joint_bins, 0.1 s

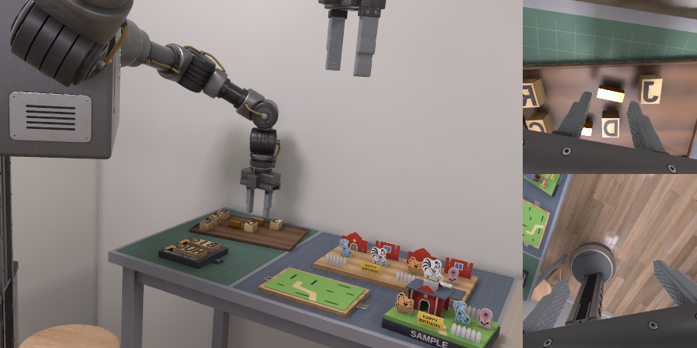R joints -30 143 53 109 -80 44 151, 449 -317 519, 0 0 -100, 0 -100 0, 110. L joints 73 52 -102 65 -62 1 148, 520 523 51, 0 0 -100, 69 -72 0, 48. Torso joints 881. Base. Camera 174 -1099 548, 20 95 -23, 98 -19 7

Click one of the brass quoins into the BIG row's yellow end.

128 128 128 128 128 128 128 255 129 126 121 127 133 131 130 111 128 128 128 128
